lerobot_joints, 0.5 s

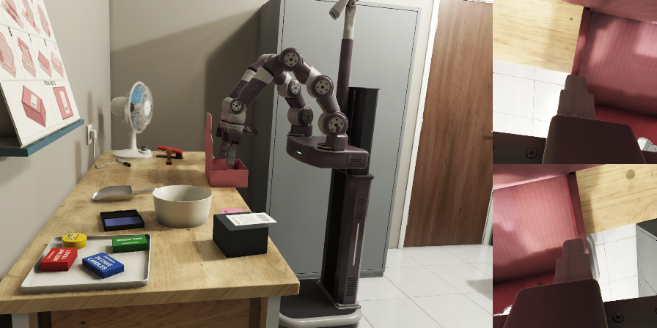R joints -20 33 7 103 -14 35 33, 466 -75 962, 10 -11 -99, -3 -99 11, 0. L joints -11 25 16 101 -13 33 19, 471 140 969, 11 10 -99, -4 -99 -11, 0. Torso joints 720. Base. Camera 756 1656 1281, -22 -95 -20, -97 22 6
{"right_j1.pos": -20.0, "right_j2.pos": 32.9, "right_j3.pos": 6.7, "right_j4.pos": 102.8, "right_j5.pos": -14.0, "right_j6.pos": 35.3, "right_j7.pos": 32.7, "right_grip.pos": 0, "left_j1.pos": -10.6, "left_j2.pos": 24.8, "left_j3.pos": 16.3, "left_j4.pos": 101.2, "left_j5.pos": -12.9, "left_j6.pos": 32.9, "left_j7.pos": 18.8, "left_grip.pos": 0, "t1.pos": 719.9, "forward.pos": 0.0, "left.pos": 0.0, "turn_left.pos": 0.0}

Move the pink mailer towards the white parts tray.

{"right_j1.pos": -17.5, "right_j2.pos": 33.3, "right_j3.pos": 6.1, "right_j4.pos": 102.1, "right_j5.pos": -8.5, "right_j6.pos": 35.3, "right_j7.pos": 25.8, "right_grip.pos": 38, "left_j1.pos": -3.3, "left_j2.pos": 24.4, "left_j3.pos": 14.6, "left_j4.pos": 101.4, "left_j5.pos": -4.0, "left_j6.pos": 37.3, "left_j7.pos": 4.6, "left_grip.pos": 0, "t1.pos": 719.9, "forward.pos": 0.0, "left.pos": 0.0, "turn_left.pos": 0.0}
